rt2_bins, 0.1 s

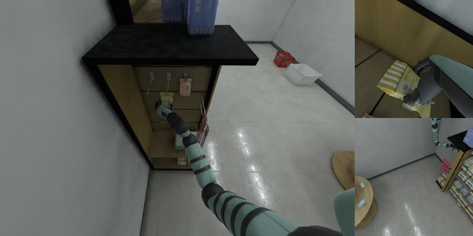R 278 -615 363, -8 -98 -18, 100 -8 0, 55, tips 15 10 125, 24 82 126, 5 79 126, -13 76 122, -34 74 109. Base. Head -90 52. Camera 200 -75 917, 0 -62 -79, -100 0 0

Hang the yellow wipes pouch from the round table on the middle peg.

0 128 124 127 119 128 128 148 128 128 128 128 128 128 128 128 128 128 128 128 128 128 128 128 128 128 128 128
